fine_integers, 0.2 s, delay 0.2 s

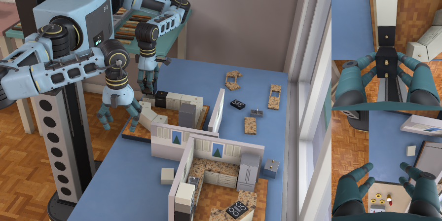R 327 -351 227, 0 0 -100, 99 16 0, 56, tips 19 -36 131, 19 36 131, -19 36 131, -19 -36 131. L 275 46 113, 0 1 -100, 0 -100 -1, 34, tips 19 25 130, 19 -25 131, -19 -25 131, -19 25 131. Base. Camera 698 -1136 894, -23 78 -59, 96 28 0
32671,-35113,22668,-20299,-23944,-38,5552,1858,-3605,13088,1857,3567,13119,-1857,3630,13092,-1857,-3639,13091,27515,4608,11287,-31339,-62,40,3358,1886,2469,13032,1857,-2509,13069,-1857,-2487,13056,-1857,2501,13057,0,0,0

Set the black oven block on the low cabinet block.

32669,-35101,22674,-20297,-23941,-25,5610,1858,-3638,13107,1857,3602,13122,-1857,3615,13089,-1857,-3690,13083,27866,4683,10358,-31337,-63,37,1881,1885,661,12431,1857,473,11794,-1857,412,11816,-1857,-359,11876,4,4,-1
